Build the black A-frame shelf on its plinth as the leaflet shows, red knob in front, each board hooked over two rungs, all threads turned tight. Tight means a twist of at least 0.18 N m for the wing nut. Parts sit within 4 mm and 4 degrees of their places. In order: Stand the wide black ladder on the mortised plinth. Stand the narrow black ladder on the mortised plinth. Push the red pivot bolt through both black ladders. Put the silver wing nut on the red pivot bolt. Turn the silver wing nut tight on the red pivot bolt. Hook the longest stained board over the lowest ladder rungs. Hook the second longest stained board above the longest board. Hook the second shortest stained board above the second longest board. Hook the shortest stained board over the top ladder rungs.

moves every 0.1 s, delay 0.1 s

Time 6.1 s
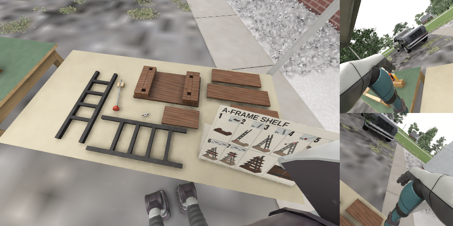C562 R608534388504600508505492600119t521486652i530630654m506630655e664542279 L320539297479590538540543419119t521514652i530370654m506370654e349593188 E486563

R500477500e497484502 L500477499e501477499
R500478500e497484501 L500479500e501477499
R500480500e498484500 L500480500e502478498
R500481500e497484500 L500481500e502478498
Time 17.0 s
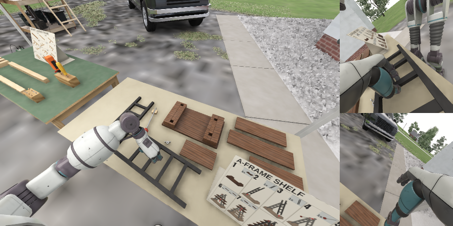C550 R651545354507600505535493593119t521486652i530630654m506630655e668554235 L473669313499600502417498556012t521457653i531425655m506425655e372627258 E504550

hold
hold
L502489505493495499500
L503478510486491499500
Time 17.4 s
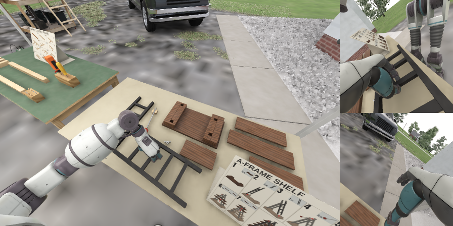C550 R651545354507600505535493593119t521486652i530630654m506630655e668554235 L473667313499600500416499555012t521457653i531425655m506425655e373627259 E504550

L504473514484489499500t506476492
L504476513484489499500
L504476512484489500500t506476492
L503476512484490500500
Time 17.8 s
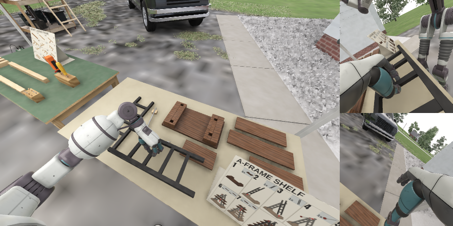C550 R651545354507600505535493593119t521486652i530630654m506630655e668554235 L475656317502597477409511539012t522457653i531425655m506425655e377628266 E504550

L504476513484490500500
L505476513483490501500
L506477514483491501500
L505478514483491501500
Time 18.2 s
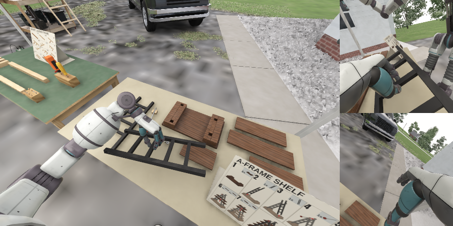C550 R651545354507600505535493593119t521486652i530630654m506630655e668554235 L477646322506589455404518522012t522457653i531425655m506425654e382627273 E504550

L506477514483491502500
L507477514483491503500
L507476514483492503500
L508476514483492503500
